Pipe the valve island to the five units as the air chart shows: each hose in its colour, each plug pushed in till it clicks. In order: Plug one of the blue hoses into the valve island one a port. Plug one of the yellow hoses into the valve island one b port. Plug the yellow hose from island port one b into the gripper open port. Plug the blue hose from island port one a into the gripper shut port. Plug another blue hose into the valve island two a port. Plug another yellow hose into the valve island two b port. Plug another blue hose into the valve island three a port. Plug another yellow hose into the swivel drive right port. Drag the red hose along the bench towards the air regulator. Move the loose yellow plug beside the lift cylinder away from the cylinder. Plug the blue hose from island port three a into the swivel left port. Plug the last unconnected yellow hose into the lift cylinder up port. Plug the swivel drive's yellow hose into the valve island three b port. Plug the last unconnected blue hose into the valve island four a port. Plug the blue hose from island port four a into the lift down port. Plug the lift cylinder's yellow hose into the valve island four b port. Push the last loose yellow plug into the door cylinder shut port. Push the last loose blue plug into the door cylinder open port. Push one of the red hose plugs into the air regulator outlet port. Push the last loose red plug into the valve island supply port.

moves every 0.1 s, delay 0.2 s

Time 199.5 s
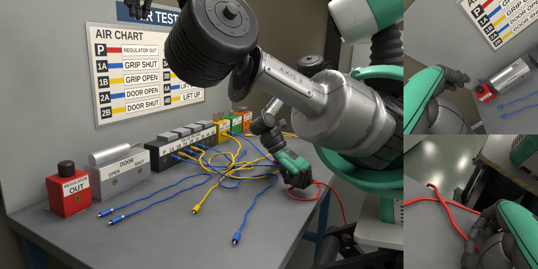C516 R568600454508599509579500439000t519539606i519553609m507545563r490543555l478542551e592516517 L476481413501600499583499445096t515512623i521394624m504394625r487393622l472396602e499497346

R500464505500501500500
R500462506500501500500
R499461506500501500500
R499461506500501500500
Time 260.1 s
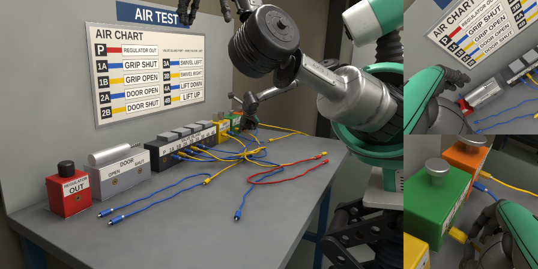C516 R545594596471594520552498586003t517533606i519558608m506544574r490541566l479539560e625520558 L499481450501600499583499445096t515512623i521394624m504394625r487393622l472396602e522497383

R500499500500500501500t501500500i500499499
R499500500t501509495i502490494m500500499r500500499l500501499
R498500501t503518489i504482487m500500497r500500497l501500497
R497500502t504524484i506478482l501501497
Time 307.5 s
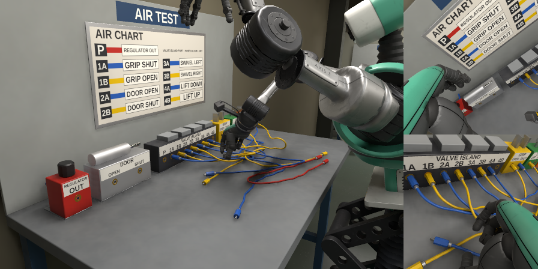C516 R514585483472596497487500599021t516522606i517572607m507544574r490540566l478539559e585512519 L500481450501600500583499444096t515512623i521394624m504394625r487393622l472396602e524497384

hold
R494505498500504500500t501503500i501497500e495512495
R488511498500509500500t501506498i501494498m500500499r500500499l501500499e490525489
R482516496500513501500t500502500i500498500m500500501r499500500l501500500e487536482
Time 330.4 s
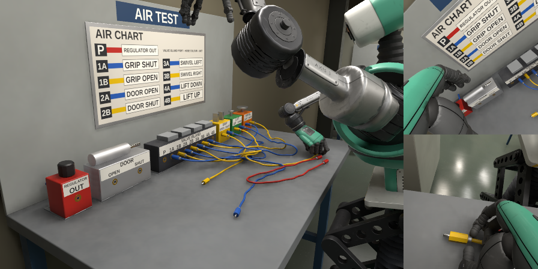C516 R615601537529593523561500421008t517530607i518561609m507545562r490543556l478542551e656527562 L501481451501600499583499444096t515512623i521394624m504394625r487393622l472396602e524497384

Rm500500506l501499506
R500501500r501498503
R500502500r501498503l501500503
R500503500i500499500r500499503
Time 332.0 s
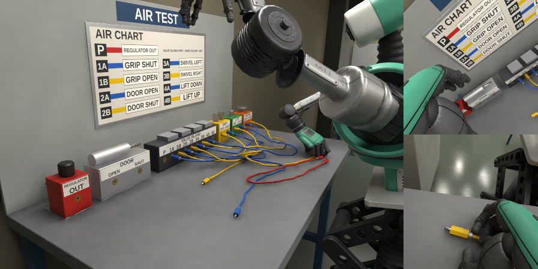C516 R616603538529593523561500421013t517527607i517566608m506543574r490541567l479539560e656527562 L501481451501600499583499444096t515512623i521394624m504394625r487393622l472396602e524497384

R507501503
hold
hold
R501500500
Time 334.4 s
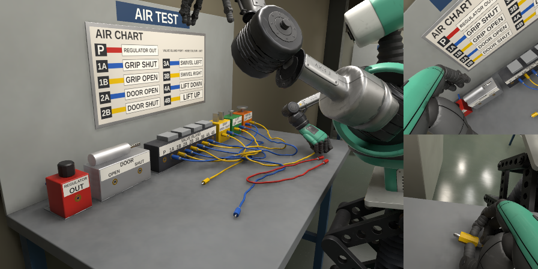C516 R620599539531592525562500422001t518534605i519557606m507544571r490540563l479540557e661527562 L501481451501600499583499444096t515512623i521394624m504394625r487393622l472396602e524497384

R501489500500500499500t501512493m500500497l500500498
Rt501510494i500490494m500500497r499500497l500501498
R500499500m500500497r499501497l500501498
hold
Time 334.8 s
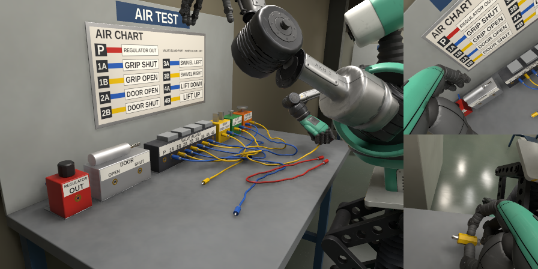C516 R620591539531592525562500422001t517534606i525556607m507544567r491540559l479540554e663526561 L501481451501600499583499444096t515512623i521394624m504394625r487393622l472396602e524497384

hold
Rt502510495m500501499r500502499l500501499
hold
hold
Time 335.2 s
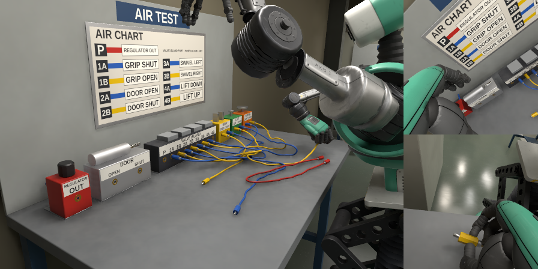C516 R620591539531592525562500422001t518534606i518557607m507544564r490541557l478541552e663526561 L501481451501600499583499444096t515512623i521394624m504394625r487393622l472396602e524497384

hold
hold
hold
R494496504500496501500
R487491509500491501500
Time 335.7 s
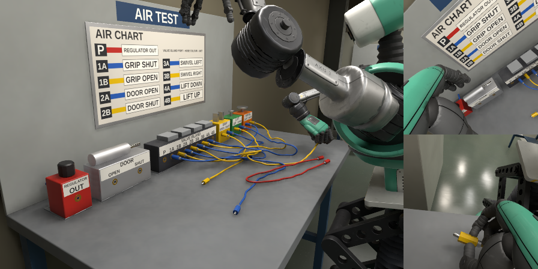C516 R620591539531592525562500422002t518534606i518557607m507545563r490543556l478542551e663526561 L501481451501600499583499444096t515512623i521394624m504394625r487393622l472396602e524497384

R480487514501486502500
R475484518501483502500e479488502
R473483519501481503500e476485500
R473484519501481503500e478483499
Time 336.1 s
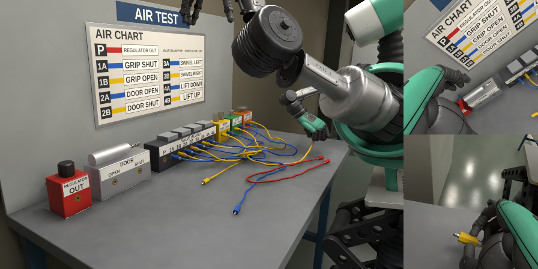C516 R615588543527592528571501429002t518534606i518557607m507545563r490543556l478542551e659524562 L501481451501600499583499444096t515512623i521394624m504394625r487393622l472396602e524497384

R472486516502481504500t501512493i502487493e479482498
R472490513503481504500t502515492i503485491e481488498
R471492511503481505500t502517490i502483489e481488498
R471494509502481505500t503515492i499485491e481485495
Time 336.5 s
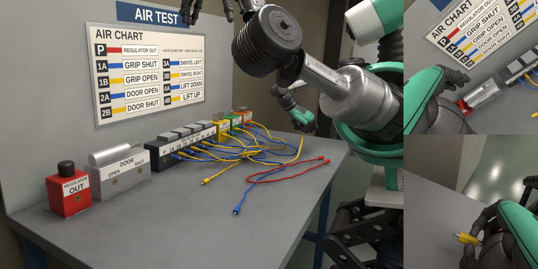C516 R603581551514593535587505450002t518534606i520557607m507545563r490543556l478542551e650517562 L501481451501600499583499444096t515512623i521394624m504394625r487393622l472396602e524497384

R471495508502481506500t503512494i501488493m500501499e484485495
R472496508502482506500t503515492i503486491e487490496
R471496508502482506500t502513493i503488493
R471497508502482507500t501512494r500501499
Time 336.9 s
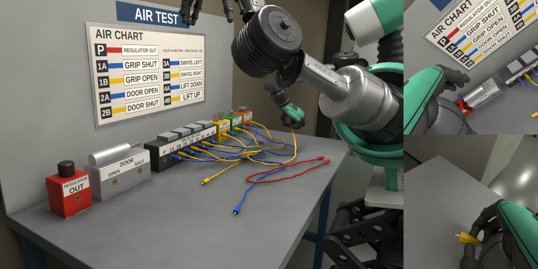C516 R590579555497592539596513476002t518534606i518557607m507545563r490543556l478542551e642512560 L501481451501600499583499444096t515512623i521394624m504394625r487393622l472396602e524497384

R471497508501481507500
R471496508501481507500t501515492i503486491
R471497506500482507500t502517490i504483489
R470498503499482507500t503520488i504482487
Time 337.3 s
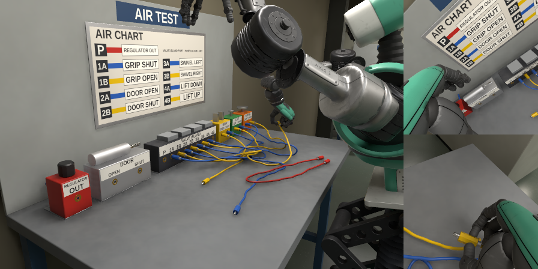C516 R577578559479590538598522502002t518534606i518557607m507546562r490543555l478542551e638510559 L501481451501600499583499444096t515512623i521394624m504394625r487393622l472396602e524497384

R468500498498482508500t503522487i504480486
R467502494498483509500t503522486i505479485
R467504490497483509500
R466505488496483509500
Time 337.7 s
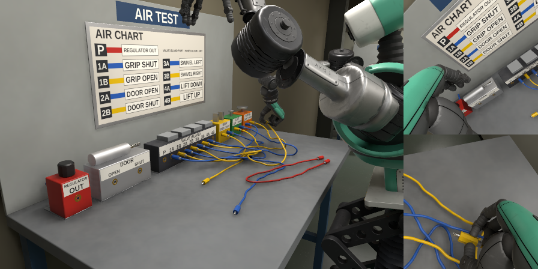C516 R564577560462588529591531526002t518535605i519557607m507546562r490544555l478542551e636510559 L501481451501600499583499444096t515512623i521394624m504394625r487393622l472396602e524497384

R465506486495483508500
R465506486495483508500
R465506486494483508500
R465506487494483508500
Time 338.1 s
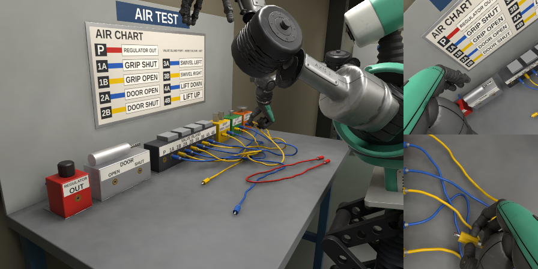C516 R549579555447584513578543545001t518535605i519557607m507546562r490544555l478542551e632512558 L501481451501600499583499444096t515512623i521394624m504394625r487393622l472396602e524497384

R463508488493483508500
R462512490493484507500
R462518498494488505500
R466524506496493503500
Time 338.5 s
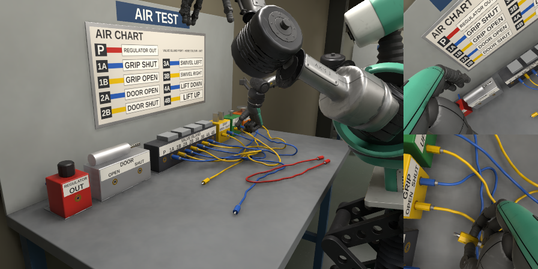C516 R534582549437578492560555558001t518535605i519557607m507546562r490544555l478542551e627515558 L501481451501600499583499444096t515512623i521394624m504394625r487393622l472396602e524497384

R474523510498497502500
R483518509
R492509505
Rt503520487i504480486
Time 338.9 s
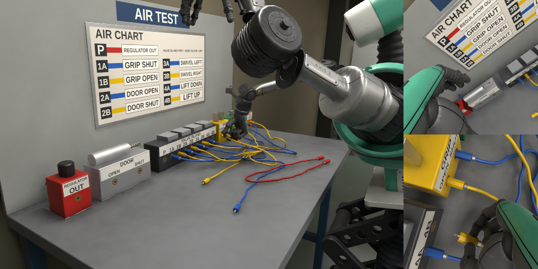C516 R520591549436574479550561561001t518535605i519557607m507546562r490544555l478542551e619521555 L501481451501600499583499444096t515512623i521394624m504394625r487393622l472396602e524497384

Rt503516491i504484490l500500499
Rt502512494i502487493m500500499r500501499l500501499
Rt502509496i502490495r500500499l500500499
hold
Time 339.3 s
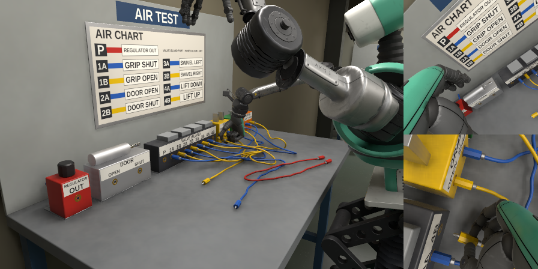C516 R518593551435573479550561561001t518535606i519557607m507546562r490544555l478542551e617523555 L501481451501600499583499444096t515512623i521394624m504394625r487393622l472396602e524497384

Rt502510495i500489494m500500501r500499501l500499501
hold
hold
hold
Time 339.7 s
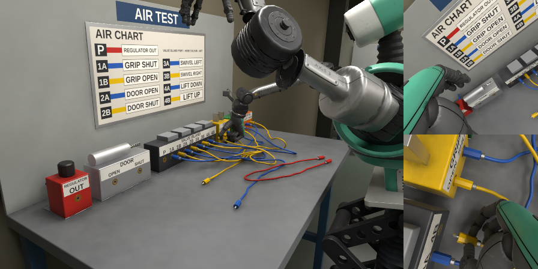C516 R518593551435573479550561561002t518534606i520557608m507546561r490543555l478542550e617523555 L501481451501600499583499444096t515512623i521394624m504394625r487393622l472396602e524497384

hold
hold
hold
hold
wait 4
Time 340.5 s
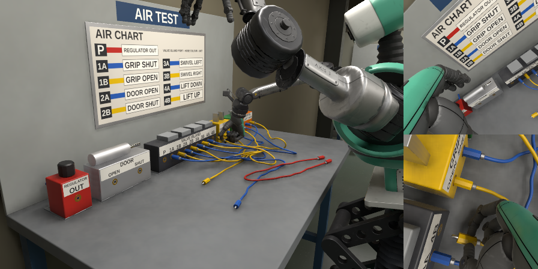C516 R518593551435573479550561561002t518534606i522557608m507546562r490543556l477542551e617523555 L501481451501600499583499444096t515512623i521394624m504394625r487393622l472396602e524497384

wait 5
Rt503510495i499489493l501500500
hold
hold
hold
hold
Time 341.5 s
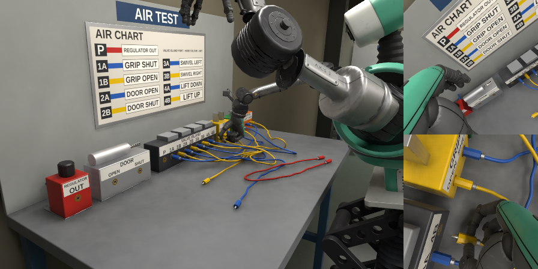C516 R518593551435573479550561561002t519534606i523557608m507546562r490543556l478542551e617523555 L501481451501600499583499444096t515512623i521394624m504394625r487393622l472396602e524497384

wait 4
R498501502496500497500t504511495i498488493
R497501503492501493500
R496501503492501492500
R497501502493501494500t501511495i502491495
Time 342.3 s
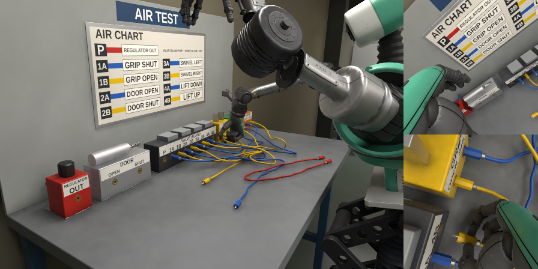C516 R517593551437574477552562559002t520534606i519557608m507546562r490543556l478542551e616523554 L501481451501600499583499444096t515512623i521394624m504394625r487393622l472396602e524497384

R498500500496501497500
R500500500
hold
hold
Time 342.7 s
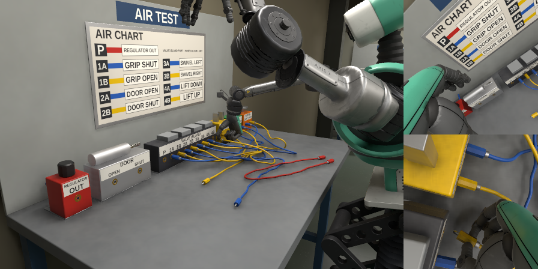C516 R516594551443577471558563553002t521534606i519557608m507546562r490543556l478542551e612525552 L501481451501600499583499444096t515512623i521394624m504394625r487393622l472396602e524497384

hold
hold
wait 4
Rt500510495i502490494
hold
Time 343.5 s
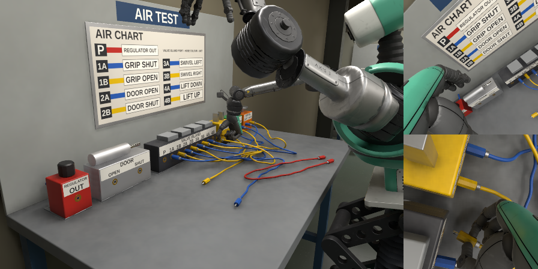C516 R516594551443577471557563553002t521534606i519557608m507546562r490543556l478542551e612525552 L501481451501600499583499444096t515512623i521394624m504394625r487393622l472396602e524497384

hold
hold
hold
hold
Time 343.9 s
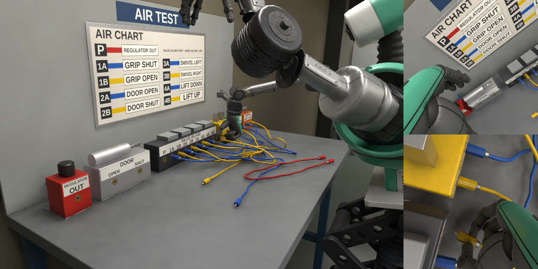C516 R516594551443577471557563553002t521534606i519557608m507546562r490543556l478542551e612525552 L501481451501600499583499444096t515512623i521394624m504394625r487393622l472396602e524497384

hold
hold
hold
hold
Rt499510495
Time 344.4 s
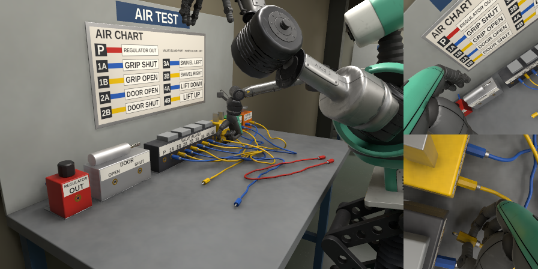C516 R516594551443577471557563553002t521534606i520557608m507546562r490543556l478542551e612525552 L501481451501600499583499444096t515512623i521394624m504394625r487393622l472396602e524497384

hold
hold
hold
hold
hold
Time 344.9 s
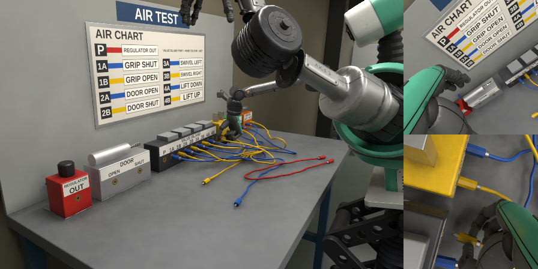C516 R516594551443577471557563553003t520534606i520557608m507546562r490543556l478542551e612525552 L501481451501600499583499444096t515512623i521394624m504394625r487393622l472396602e524497384

hold
hold
hold
R496498502
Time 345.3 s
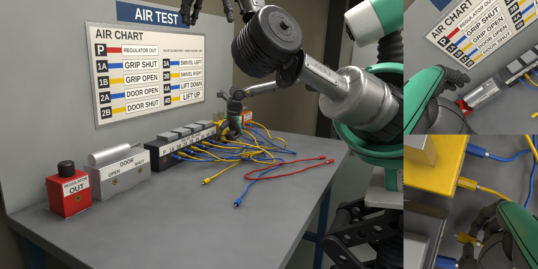C516 R516594551443577471557563553003t520534606i520557608m507546562r490543556l478542551e612525552 L501481451501600499583499444096t515512623i521394624m504394625r487393622l472396602e524497384

R492496504
R492497504
R495499503
R497500502
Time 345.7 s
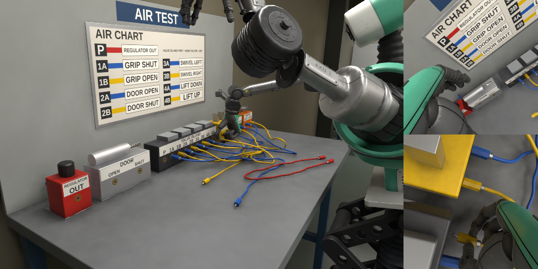C516 R514593553443577471557563553003t519534606i520557608m507546562r490543556l478542551e611525551 L501481451501600499583499444096t515512623i521394624m504394625r487393622l472396602e524497384

R498500503
R499500502
hold
Rt502513493i502487492
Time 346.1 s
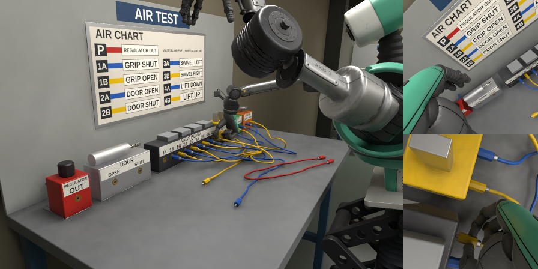C516 R513593553443577471557563553003t519534606i520557608m507546562r490543556l478542551e609525550 L501481451501600499583499444096t515512623i521394624m504394625r487393622l472396602e524497384

R500500501t502515492i502485490
Rt503519489i504482488
R499501502t503521487i505481486
R498501504t503523485i505479484
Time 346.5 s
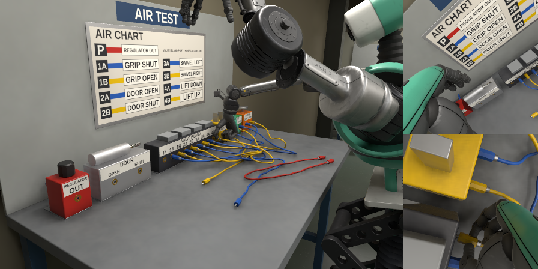C516 R513593554443577472557563553002t519534606i519557607m507546562r490543556l478542551e609525550 L501481451501600499583499444096t515512623i521394624m504394625r487393622l472396602e524497384

R496501505i505479485
R494500505
R493500505
R492500506
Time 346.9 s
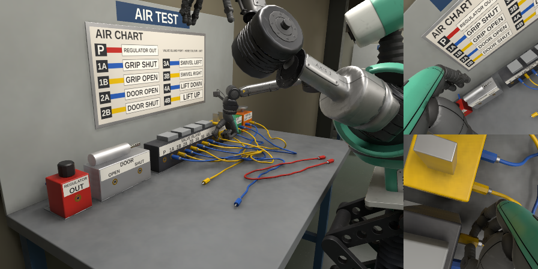C516 R513594554443577472557562553002t517534606i519556607m507546562r490543556l478542551e608526550 L501481450501600499583499444096t515512623i521394624m504394625r487393622l472396602e524497384

hold
R494500504
hold
R496499503
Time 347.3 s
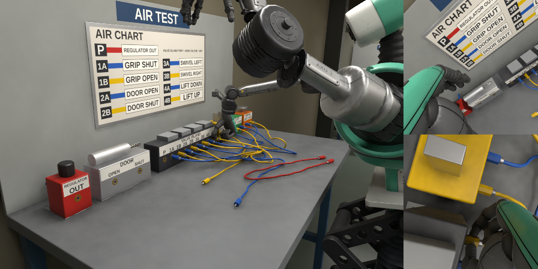C516 R511594555443577472558562553001t516535606i519557607m507546562r490543556l478542551e607526549 L501481450501600499583499444096t515512623i521394624m504394625r487393622l472396602e524497384

hold
R499499501
R502500499
R502500498
hold
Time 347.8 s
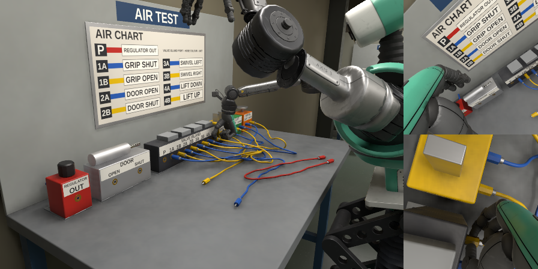C516 R511594555443577472558562553001t516535606i519557607m507546562r490543556l478542551e607526549 L501481450501600499583499444096t515512623i521394624m504394625r487393622l472396602e524497384

hold
R501499500
hold
Lm500501500
Li498500500m500515500r500508501l500501501
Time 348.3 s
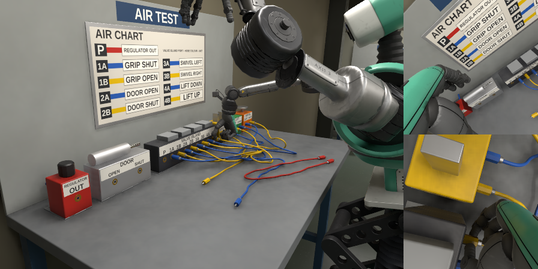C516 R512594555443577472557563553002t517535606i519557607m507546562r490543556l478542551e608526549 L501481451501600499583499444096t515512623i521394624m504394625r487393622l472396602e524497384

Li496500500m500547485r500538496l502520507
Li495500500m501555465r502563471l505552498
Lm502541453r502553450l507562471
Li498500500m502517465r502526452l505541452
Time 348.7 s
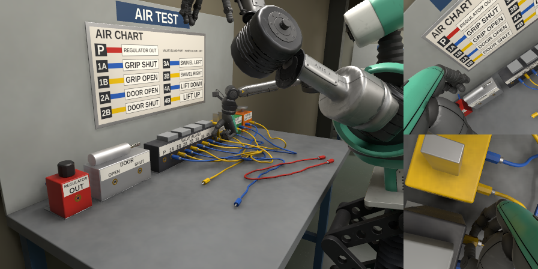C516 R512594555443577471557563553002t517535606i519557607m507546562r490543556l478542551e608526549 L501481451501600499583499444096t515512623i520394624m504404625r487399622l472397603e524497384

Lm501505483r501505473l502514462
Ll500500483
hold
Rt503512493i502489494 L496499505502500502500t500495501i500505501m500500499r500499499l501499498e501497499
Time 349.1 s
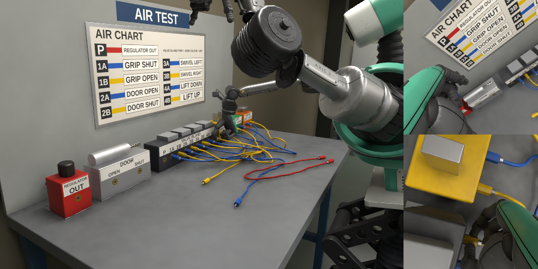C516 R512594555443577471557562553002t517535606i519557607m507546562r490543556l478542551e608526549 L501481451501600499583499444072t515512623i516395624m506456577r489460572l479462569e524497384

Rt500500501i500499500 L488498515504499505500t500489501i500511501r500499499e504494496
R501500500500501501500t500499500i500501500 L479497526507498509500t500488501i500512501e504492499
Rt500498500 L471495535510497513500t500489499i500513495l500500499e501496505
R503496499t500498499i500501499 L466494539511498515500t500489494i500513487e498501509
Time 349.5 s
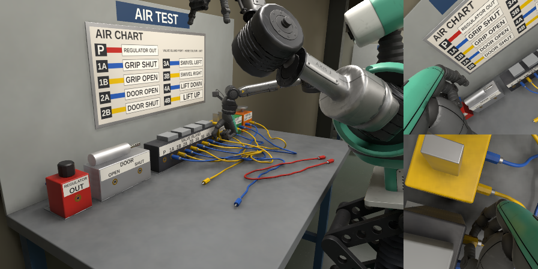C516 R512594555443577471557562553002t517534606i518557607m507546562r490543556l478542551e608526549 L499481452499600501583501444067t515509624i515398625m506456575r490460567l479461561e525495383

R506489500t500497499i500502499 L465493540511499517500t500488486i500513483e494506515
R514480496500499499500t500492499i499509499m500499504r500499504l500499503 L468492539511500518500t501489484i501510488
R525475488t499490500i498514499m500499506e523481512 L471491537510501519500t501491488i501510495
R536473483500497499500t499493500i498511500m500500506r500498507l501498506 L474490534509502519500t501489494i501509499
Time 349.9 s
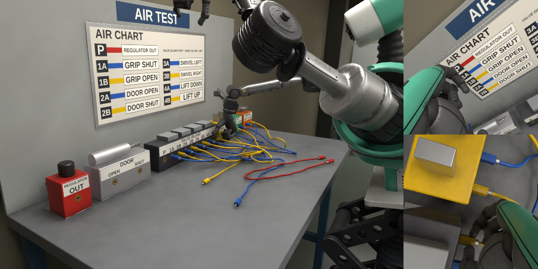C516 R513592555442576472557563552007t517531606i518560608m507546562r490543556l478542551e610525550 L485478469479597515582526449037t516491618i516420613m506456574r490460566l479461560e524495387

R544472484501494499500i499504501m499500506 L477490534508503519500t499498500i500503499
R547473492502489498500m499499505r499501503l500500503 L480490534507504519500t500489497i502510496m500500498r500500498l500500498
R548475500504484498500m500499504r500500502l500500502 L483491534505505520500t500498500i500501500m500500501r500501500l501500500
R547476507505481498500m500499503r500500502l500500502 L487492532505506520500t501498499i500500501m500500501r500500501l500500501
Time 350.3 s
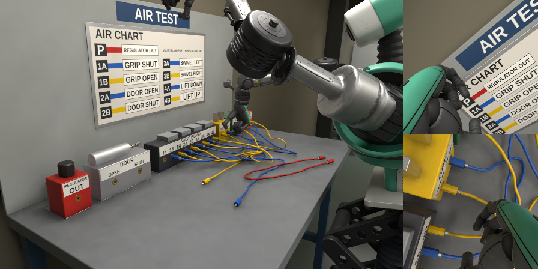C516 R526581549444577470556562555022t516522606i517573607m507545569r490541563l479539557e622518556 L473474484456586527571552452021t517479607i517430608m506456574r490460566l479461560e522498393

R546476509505481498500 L490493532504507519500t501501501i500498502m500500501r500500501l500500501e497507509
R545477510505480498500r500499501 L494493531503508519500t500493498i501508497m500500498r500499498l500500499e498505508
R545477509505480499500r500499501 L497495530502509519500t500499500i500499500m500500499r500499500l501500500
R546478509505480500500 L501497530501509518500r500500501
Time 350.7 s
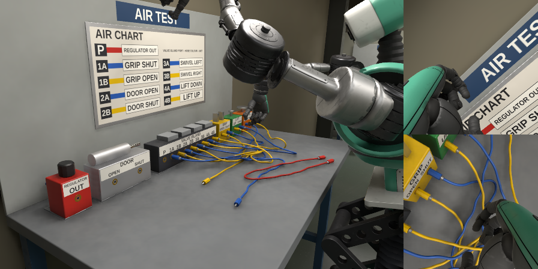C516 R543573550452580464544558569021t516522606i517572608m506543574r490541565l478539559e642515561 L467471497440571535553569451017t517476606i517432607m506456575r490460566l479461560e521500398

R545478509505480500500 L504499530500510518500i499495502m500500501r500500501l500500501
R545477510506480500500 L507502530499511517500
R545477510506480500500 L509504528498511517500
R545478509505480501500 L511506527498512516500
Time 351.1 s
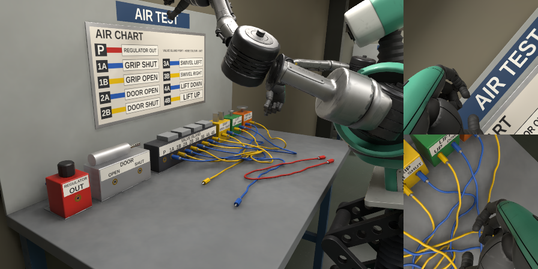C516 R565562554464583457520551583021t516522606i517572608m506543574r490540566l478540559e661517561 L466468511428552546524581446015t517475606i517431608m506457574r490460566l479461560e520503402

R545478509505480501500 L514508527497513515500
R545477509505480502500 L515512526496513515500
R544477509504480502500 L517514525495513515500e501500506
R544478509504480503500 L518517524494513514500
